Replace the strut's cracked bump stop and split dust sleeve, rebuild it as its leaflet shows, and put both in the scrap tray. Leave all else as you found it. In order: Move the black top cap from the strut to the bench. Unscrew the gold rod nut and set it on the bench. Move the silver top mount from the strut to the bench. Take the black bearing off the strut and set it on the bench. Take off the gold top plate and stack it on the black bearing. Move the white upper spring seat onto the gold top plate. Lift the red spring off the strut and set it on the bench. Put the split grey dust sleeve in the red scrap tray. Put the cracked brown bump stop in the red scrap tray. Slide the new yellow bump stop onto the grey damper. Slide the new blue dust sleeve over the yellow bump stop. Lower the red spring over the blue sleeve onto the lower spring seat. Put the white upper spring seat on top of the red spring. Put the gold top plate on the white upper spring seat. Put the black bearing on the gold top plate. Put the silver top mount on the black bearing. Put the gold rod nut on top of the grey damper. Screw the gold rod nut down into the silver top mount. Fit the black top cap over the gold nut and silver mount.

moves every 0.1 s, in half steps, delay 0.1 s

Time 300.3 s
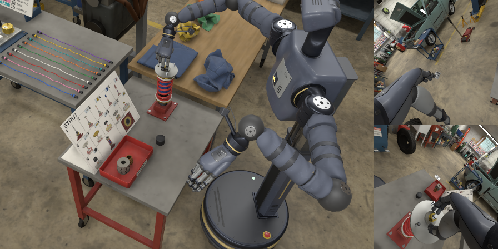C549 R511797597500600500477500403032t514522624i524570625m506569625r490540561l478540556e585726643 L544737403500600500587500550096t515512623i521394624m504394625r487393622l472396602e633718380

R500490500r500500502l500500502
R500482500r500500502
R500476500r500500502
R500476500r500500502
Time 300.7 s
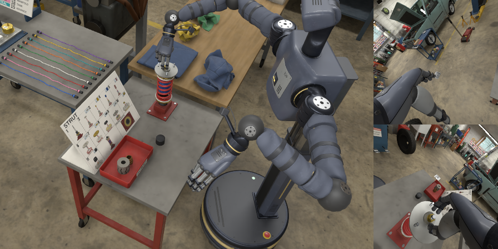C549 R511794597500600500477500403032t515523624i524570625m506570625r490540564l478540558e586726643 L544737403500600500587500550096t515512623i521394624m504394625r487393622l472396602e633718380

R500480500l501499501
R500488500
hold
hold
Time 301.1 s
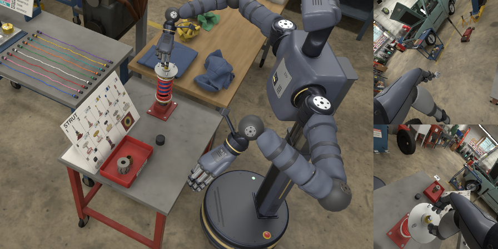C549 R511790597500600500477500403032t515523624i524570625m506570625r490540566l479539560e586724644 L544737403500600500587500550096t515512623i521394624m504394625r487393622l472396602e633718380

hold
R500474496502504500500t500491500i500509500m501509500
R501450488502506500500t500486500i500514500m501514500e506476505
R501450470500508500500
R501470448500508500500m500507500
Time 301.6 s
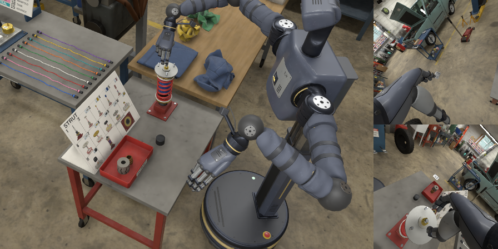C549 R511784595500600500474500404052t515513624i524580625m507580626r490540566l479539560e587722644 L544737403500600500587500550096t515512623i521394624m504394625r487393622l472396602e633717380

R499500426500510500500
R497526411500512500500
R497546409500512500500
R499556411500514500500e459508470
